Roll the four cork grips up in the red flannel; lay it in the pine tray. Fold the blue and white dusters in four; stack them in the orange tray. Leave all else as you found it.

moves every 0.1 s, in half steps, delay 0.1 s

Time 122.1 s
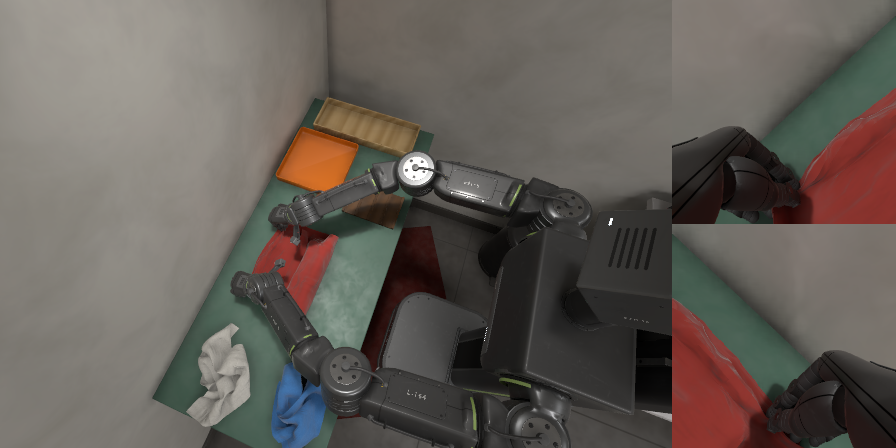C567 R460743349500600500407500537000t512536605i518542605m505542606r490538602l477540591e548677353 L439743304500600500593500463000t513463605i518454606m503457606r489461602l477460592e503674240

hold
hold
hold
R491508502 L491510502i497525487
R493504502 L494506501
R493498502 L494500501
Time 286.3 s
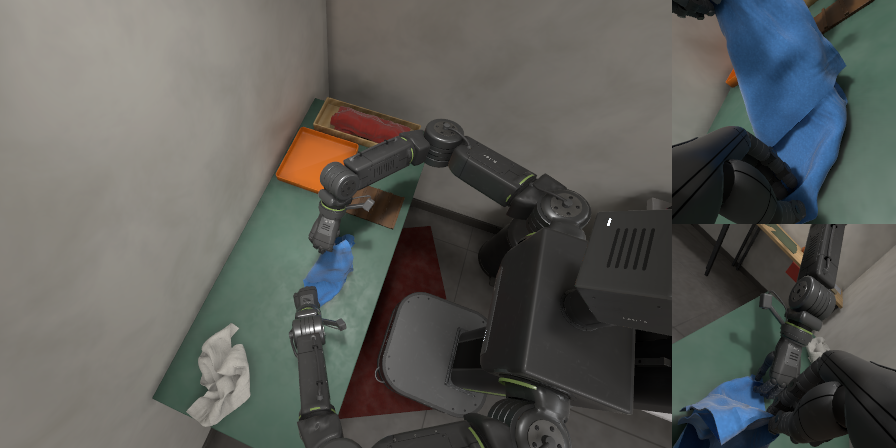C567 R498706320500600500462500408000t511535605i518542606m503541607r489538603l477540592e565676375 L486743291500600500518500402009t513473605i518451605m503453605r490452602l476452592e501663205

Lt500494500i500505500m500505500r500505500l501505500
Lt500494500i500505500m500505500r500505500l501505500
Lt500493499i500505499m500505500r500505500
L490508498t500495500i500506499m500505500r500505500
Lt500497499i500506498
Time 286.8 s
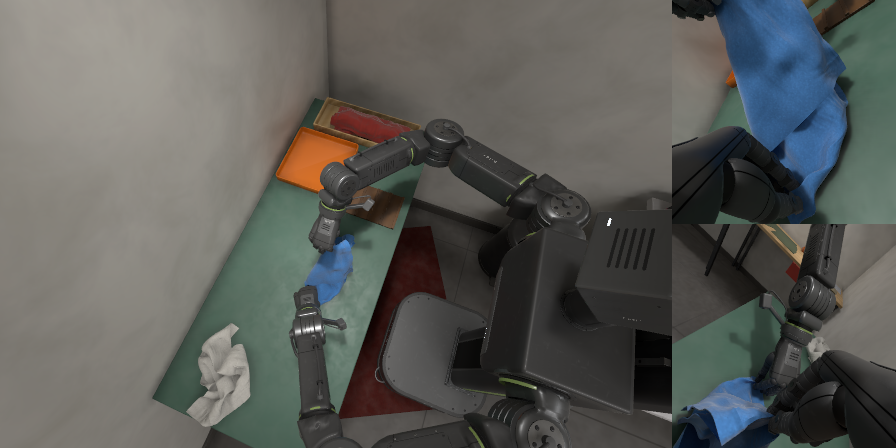C567 R498706320500600500462500408000t511535605i518542606m503541607r489538603l477540592e565676375 L486743291500600500518500402000t512469606i518456606m503459606r489460602l477460592e501663205

Lt500495499i500505499m500502499
Lt501485496i499506498m501504498
Lt502477491i498510496m501506496
Lt503472488i498513494m501508495
L490508498
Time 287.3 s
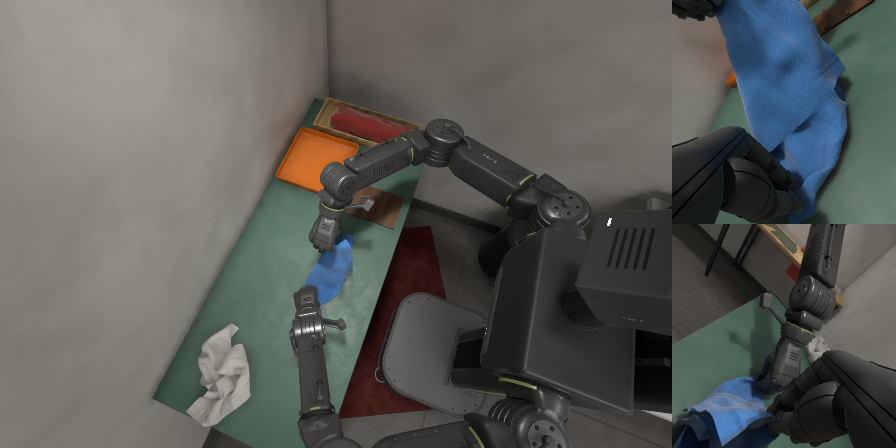C567 R498706320500600500462500408000t511535605i518542606m503541607r489538603l477540592e565676375 L486743291500600500518500402000t512468606i517457606m503459606r489462602l477460592e501663205

Lm502508496
L490508498
hold
hold
hold
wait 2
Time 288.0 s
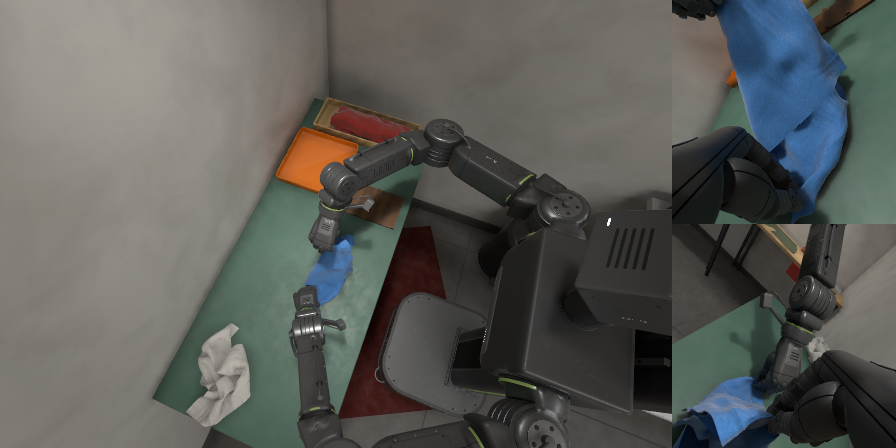C567 R498707320500600500462500408000t511535605i518542606m503541607r489538603l477540592e565676375 L486743291500600500518500402000t513467606i517457606m506459606r489462602l477460592e501663205

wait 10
R495502503 L493496496
R496500507 L491484494
R499496512 L490462491
R502494515 L490444489
R504492517499500498500 L489426485e508446477
R502492517 L486416482504500499500e511442472
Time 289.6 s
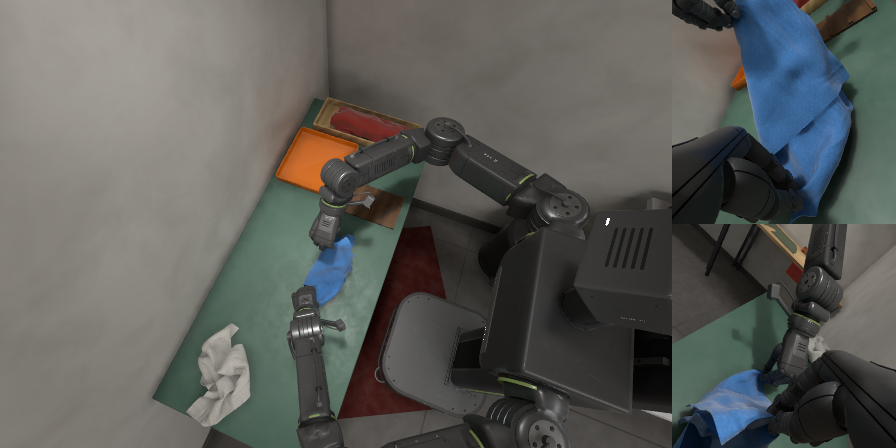C567 R499706322500600500462500408000t511535605i518542606m503541607r489538603l477540592e566675376 L485736290500600500518500402000t513467606i517457606m507459606r489462602l477460592e501661202

R501494515e529482526 L482406481506498499500
R499496512e532478529 L481398479510498500500
R500496510e532476529 L477392478510496500500
R500494510e531478526 L477390476512496501500
R500494510e529484524 L477390478512496501500
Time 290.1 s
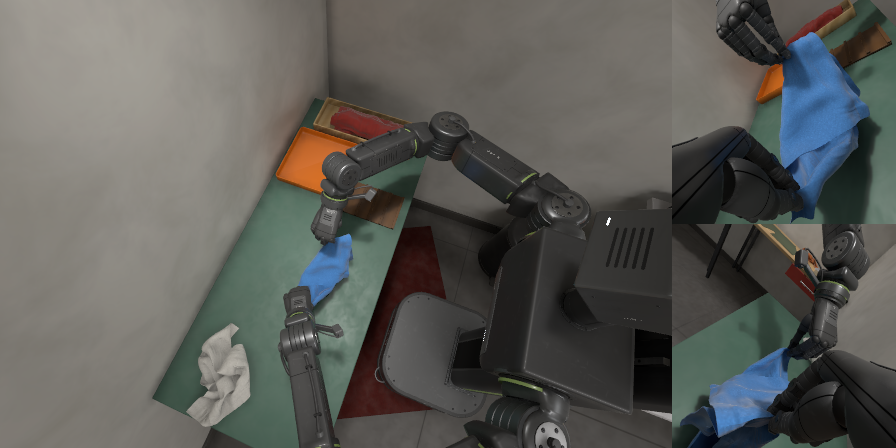C567 R500704325500600499462500408000t511535605i518542606m503541607r489538603l477540592e567672378 L483716286499600505519506402000t513467606i517457606m507459606r489462602l477460592e505653193

R500496510 L477392478512496501500
R500498508 L478408480510496500500
R499500506 L482428483508498502500
R497500503 L488458491
L491480496502500500500
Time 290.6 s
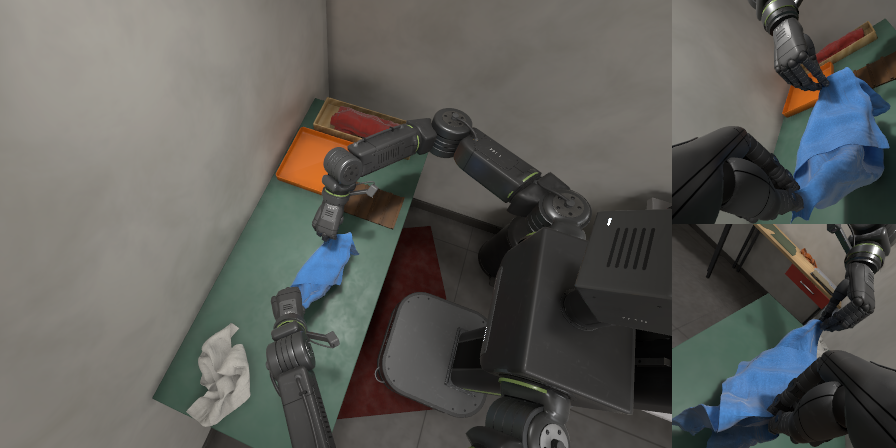C567 R501702327501600499462500408000t511535605i518542606m503541607r489538603l477540592e569671379 L479696282497599513522513403000t513467606i517457606m507459606r489462602l477460592e509648185

hold
hold
hold
hold
hold
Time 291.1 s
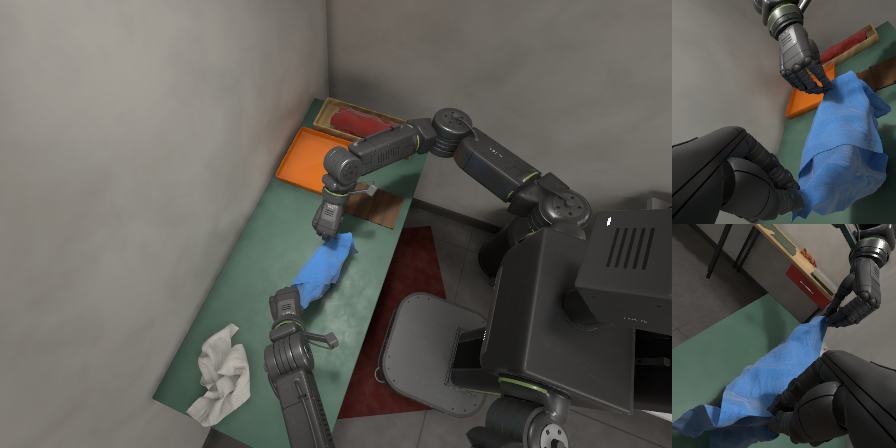C567 R500702327501600499462500408000t511535605i518542606m503541607r489538603l477540592e569671379 L479694282497599513522513403000t513467606i517457606m507459606r489462602l477460592e510648184

L494504499
L492504498
hold
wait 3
Rt507536478i497481490m502488493r500502500l499501500
Rt504518491i499495497m500501498r499512502l497509501
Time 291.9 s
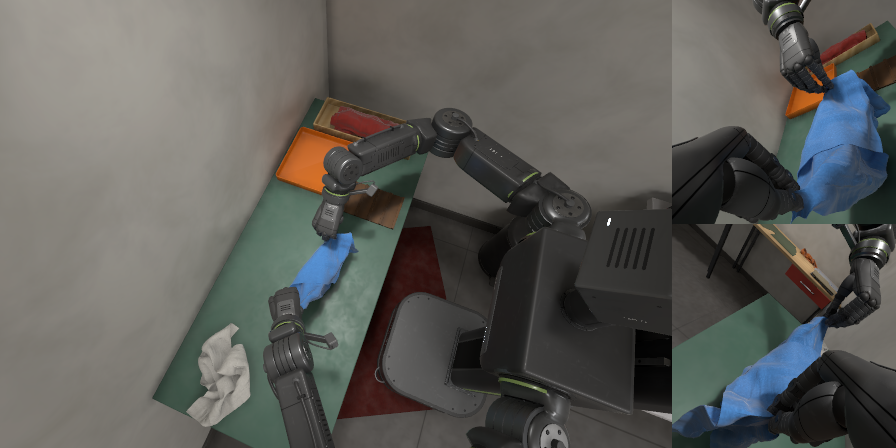C567 R501702327501600499462500408000t511535605i518542606m503541607r489538603l477540592e569671379 L479694282497599513522513403000t513467606i517457606m507459606r489462602l477460592e510648184

Rt502491499i499515501m500517500r499518501l498519501
Rt502479500i500520500m500521499r499522499l501523500
Rt502474501i499519499m501518499r501515499
Rt500484500i499511499r502509499
Rt500495500i499503500l501503499
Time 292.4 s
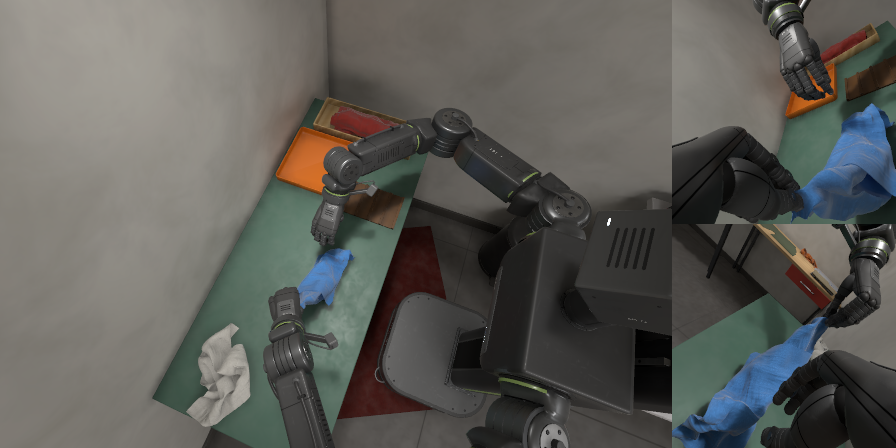C567 R501702327501600499462500408029t513519605i518561606m502561606r488561603l476563593e569671379 L479694282497599513522513403000t513467606i517457606m507459606r489462602l477460592e510648184

hold
Ri500499500r500501500
Rm500499500
hold
hold
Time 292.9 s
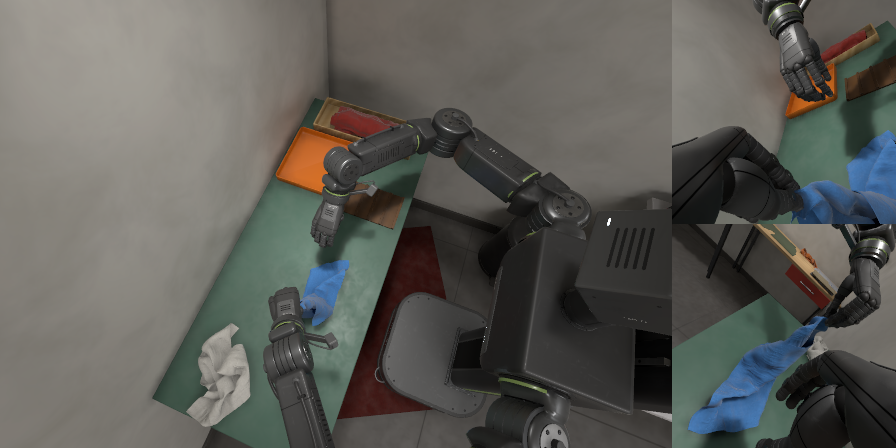C567 R501702327501600499462500408038t513514605i517564605m503565605r490564602l477566592e569671379 L479694282497599513522513403000t513467606i517457606m507459606r489462602l477460592e510648184

hold
hold
R498502501500502500500 L494496501
R501498506497506497500 L491484502502498499500
R503494513493512494500 L489464501504496501500e507464504
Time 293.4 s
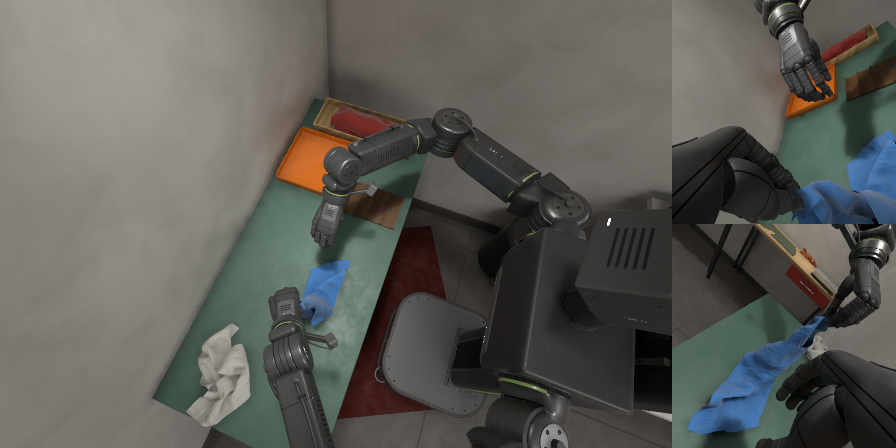C567 R501702327501600499461500408037t513514605i517564605m503564605r490565602l477566592e569671379 L479694282497599513522513403000t513467606i517457606m507459606r489462602l477460592e510648184

R507488522488520491500 L485446502506494501500
R511486530484524490500 L483430504508494502500
R513484532482526487500 L482422506508494502500
R513484532481528487500 L482422506508494502500
R511488530479528485500 L484430506508494502500
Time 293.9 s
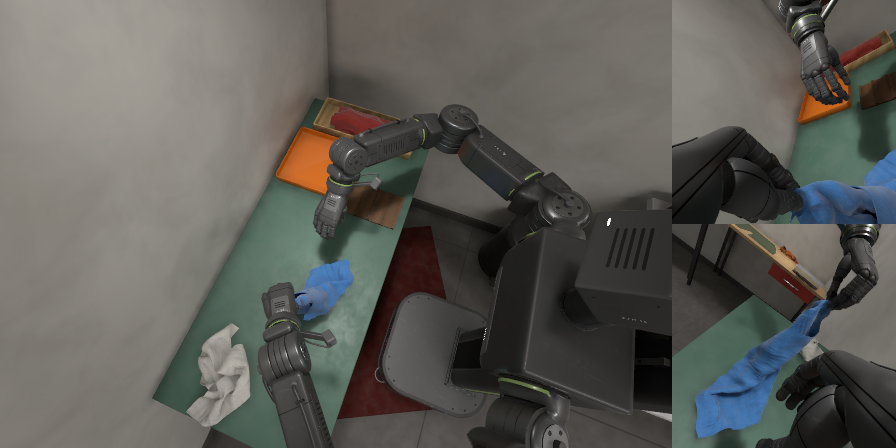C567 R503700331505599491450495414037t513514605i517564605m503564605r490565602l477566592e573671382 L477683283496598517525517405000t513467606i517457606m507459606r489462602l477460592e511644184

R509492523477528484500 L486440507508494502500e508460508
R507496520476526482500 L488452507508494500500
R506498516472526481500 L490460508506496501500
R505502514472526479500 L492468508506496501500
R505504514470526478500 L494468509506498501500
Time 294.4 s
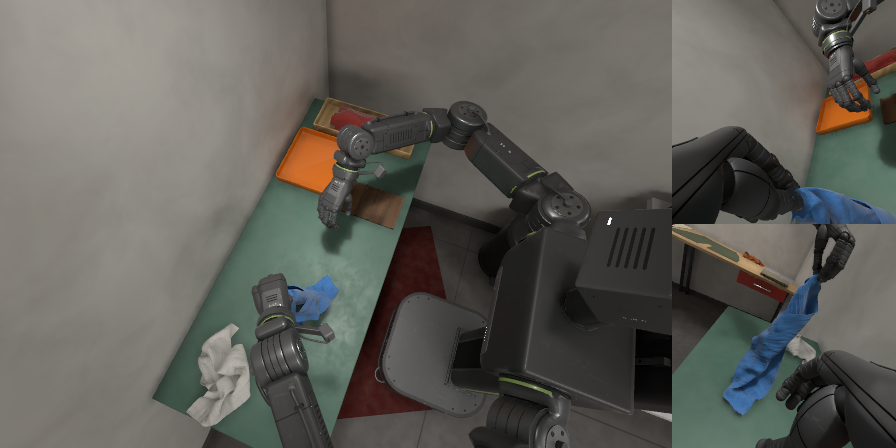C567 R506697336513595473433489426037t513514605i517564605m503564605r490565602l477566592e580672386 L475670284494597522529523407000t514467606i517457606m507459606r489462602l477460592e512640184

R505504514472526479500 L494468509506496501500
R505504514470526480500 L494468509
R505502514472526481500 L492468508506496501500
R507504512472526481500 L492468508
R507504512472526479500e557502520 L492468508506496501500
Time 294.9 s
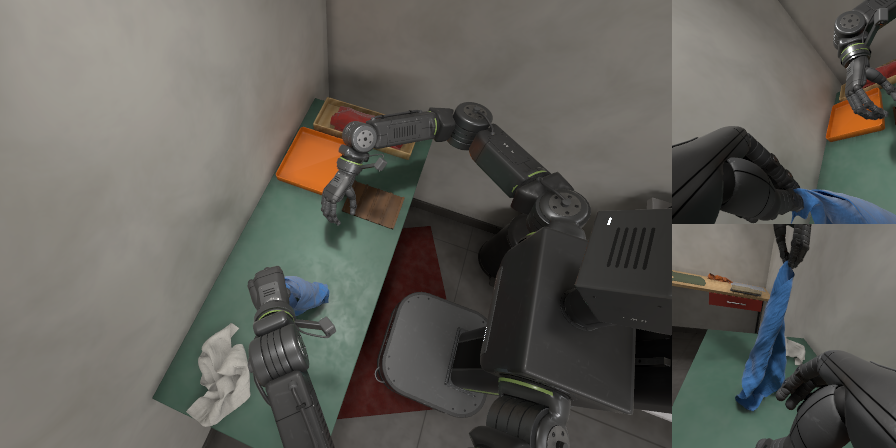C567 R508697338520585451419486443037t513514605i517564605m503564605r490565602l477566592e585675388 L475663286492597525531526408000t514467606i517457606m507459606r489462602l477460592e512638185

R507504512470526478500e559500521 L494468509506498501500
R507504512470526478500 L494468509506496501500e509464515
R507504512470526480500 L494470509
R504504509469526482500 L491472510504496501500
R503504505468524486500 L493476511504498501500
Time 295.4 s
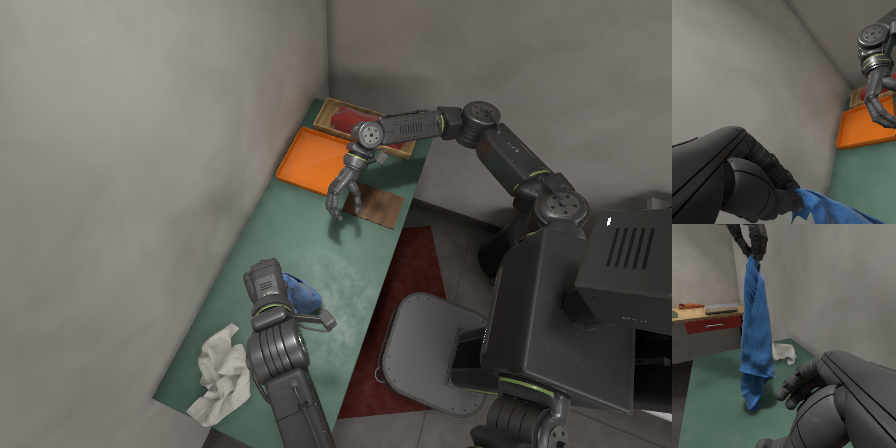C567 R510696340520570432408489462037t513514605i517564605m503564605r490565602l477566592e591676390 L474656288490595528533530410000t514467606i517457606m507459606r489462602l477460592e512636187

R500506500468524488500 L495482511504498501500
R499508496467522492500 L496486509
R498508493467522492500 L496488509502496500500
R498508493468522494500 L496488509
R498508493469522492500 L495488511502496500500
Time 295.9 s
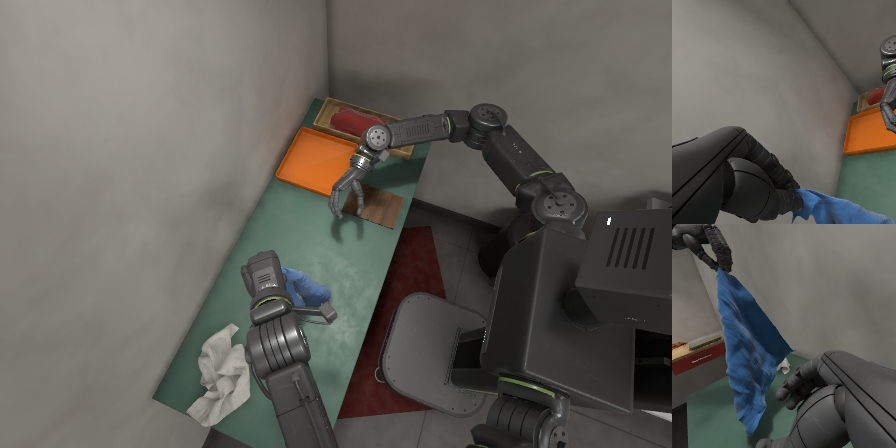C567 R511696340512551415402490480037t513514605i517564605m503564605r490565602l477566592e598680391 L474652291489595530534532411000t514467606i517457606m507459606r489462602l477460592e512634188

R498508493467522494500 L495486511
R496506493467522494500e553528501 L495486511502498500500
R496508491467522494500 L495486511502498500500
R498506491467522492500e555538495 L495488511502498500500
R498508491467522492500e555538493 L496488509502498500500
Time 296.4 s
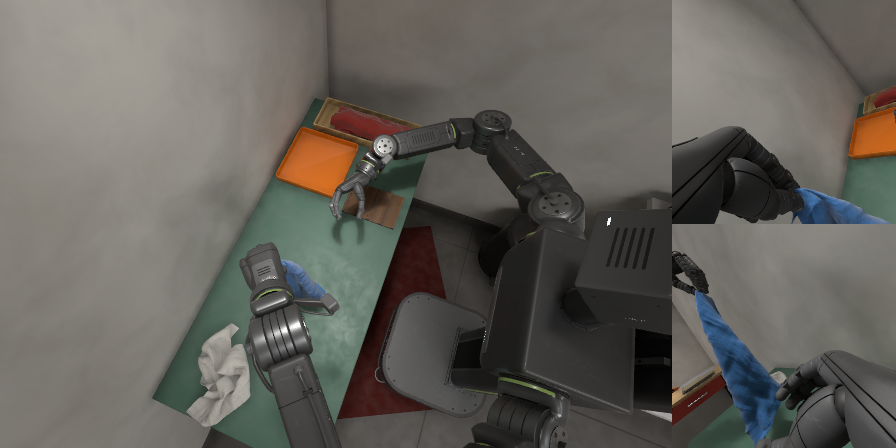C567 R511696338500530405400492497037t513514605i517564605m503564605r490565602l477566592e603686391 L474648293488594530536533413000t514467606i517457606m507459606r489462602l477460592e512632191

R498508491467522492500e556540489 L496488509502498500500
R498508491468522494500e552536488 L496488509502498500500
R498506491472518495500e550530490 L494490507502498500500
R498506493480512497500e541520494 L495494505
R495504497
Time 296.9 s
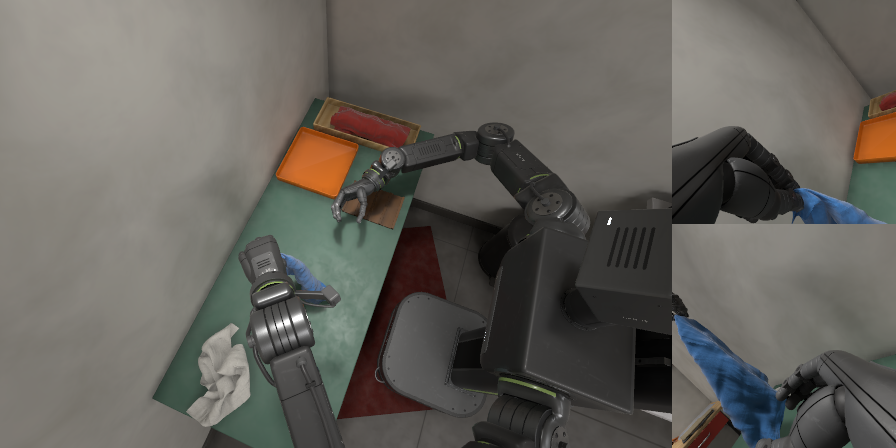C567 R511697336486508401401498514037t513514605i517564605m503564605r490565602l477566592e609694388 L474645296487594531537534414000t514467606i517457606m507459606r489462602l477460592e512630192

hold
R494502499498502500500
hold
hold
hold
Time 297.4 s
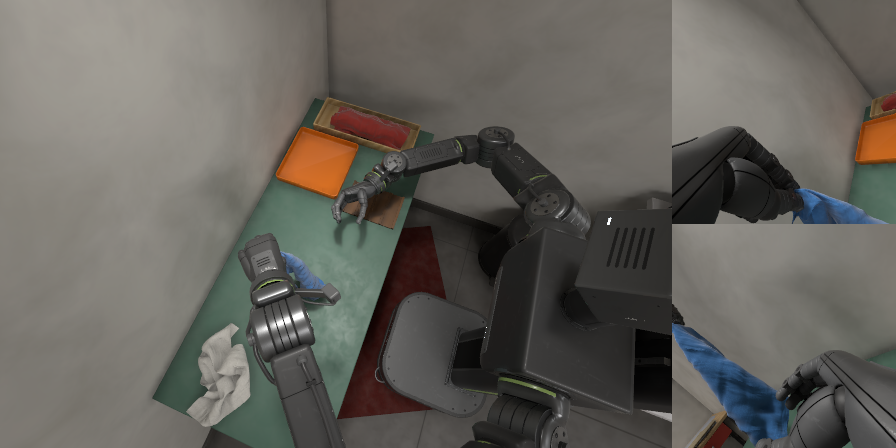C567 R511697336483503401401500517037t513514605i517564605m503564605r490565602l477566592e610696387 L474645296486594532537534414000t514467606i517457606m507459606r489462602l477460592e512630193

hold
hold
hold
hold
R495502497
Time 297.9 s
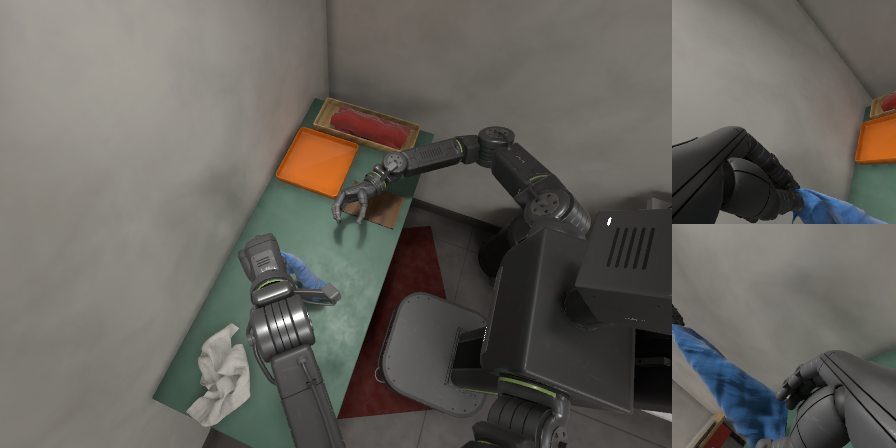C567 R511697336483503401401500517037t513514605i517564605m503564605r490565602l477566592e610696387 L474645296486594532537534414000t514467606i517457606m507459606r489462602l477460592e512630193

hold
hold
hold
hold
hold
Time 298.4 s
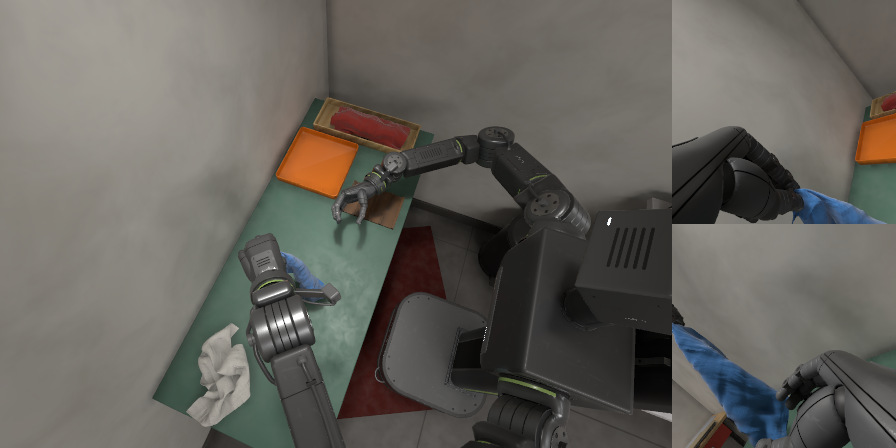C567 R511696335483503401401500517037t513514605i517564605m503564605r490565602l477566592e610696387 L474645296486594532537534414000t514467606i517457606m507459606r489462602l477460592e512630193

hold
hold
hold
hold
hold
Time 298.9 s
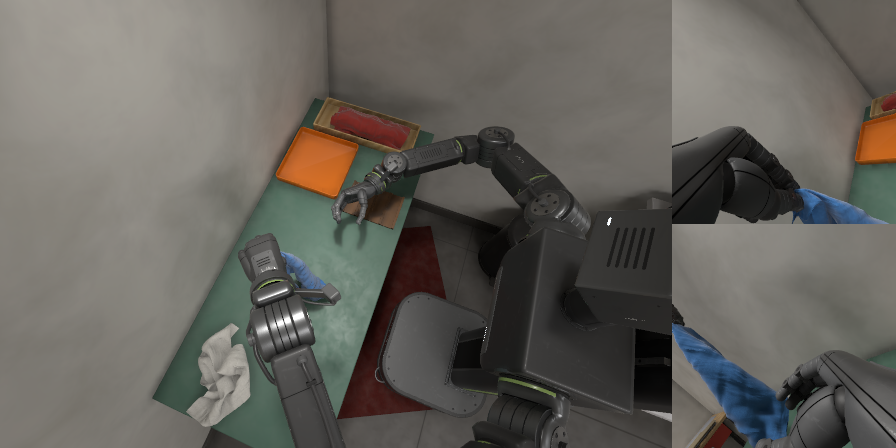C567 R511696335483503401401500517037t513514605i517564605m503564605r490565602l477566592e610696387 L474645296486594532537534414000t514467606i517457606m507459606r489462602l477460592e512630193

hold
hold
hold
hold
hold
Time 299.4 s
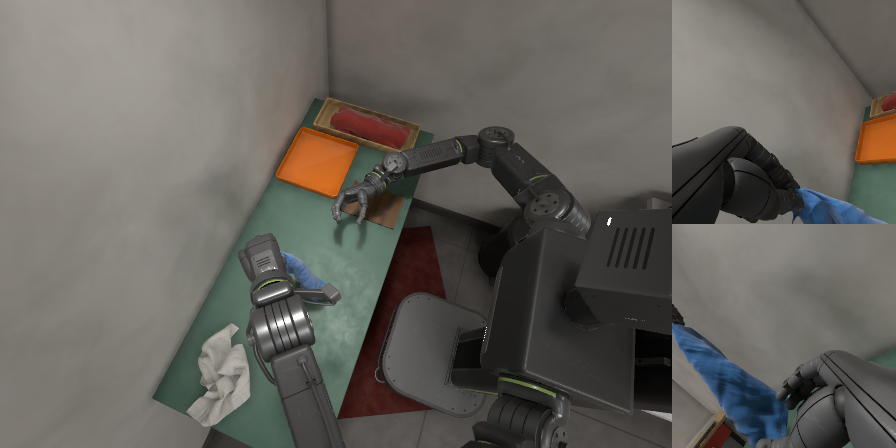C567 R511697335483503401401500517037t513514605i517564605m503564605r490565602l477566592e610696387 L474645296486594532537534414000t514467606i517457606m507459606r489462602l477460592e512630193

hold
hold
hold
hold
hold
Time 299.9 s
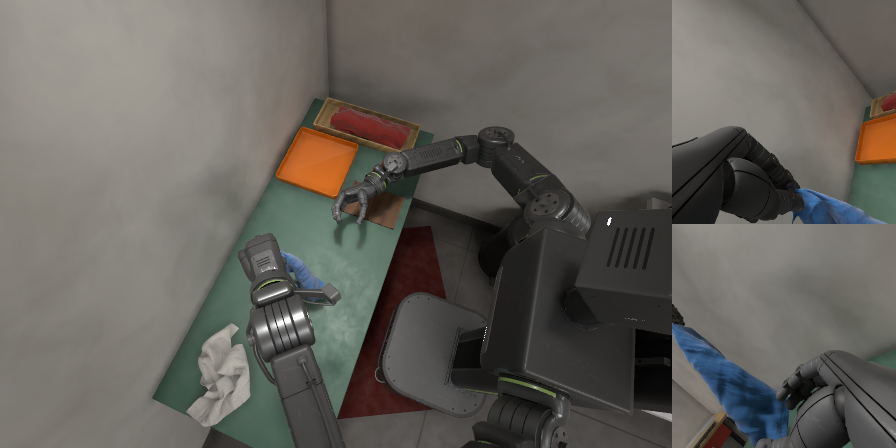C567 R511697335483503401401500517037t513514605i517564605m503564605r490565602l477566592e610696387 L474645296486594532537534414000t514467606i517457606m507459606r489462602l477460592e512630193

hold
hold
hold
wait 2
L496502499498506500500
L499504498498512501500
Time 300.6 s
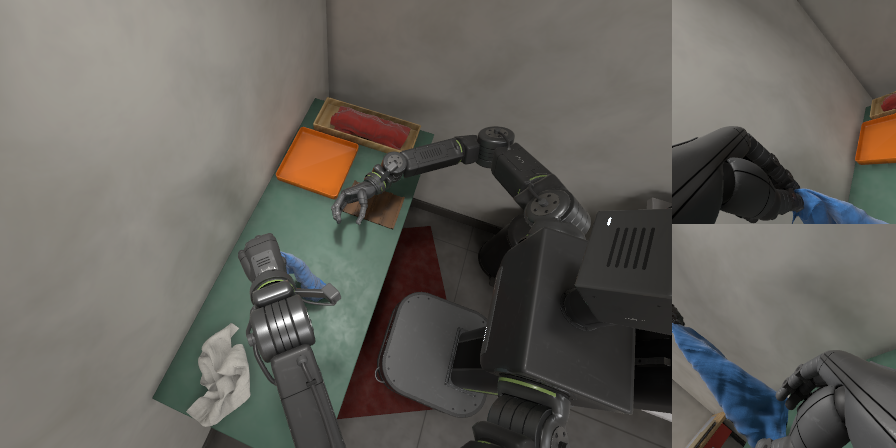C567 R511697335483503401401500517037t513514605i517564605m503564605r490565602l477566592e610696387 L474645296486594532537534414000t514467606i517457606m507459606r489462602l477460592e512630193

L501506496495522505500
L503508495492530506500
L504508493490536508500
L504508493488538507500e495496521
L504506493490538508500e494492523
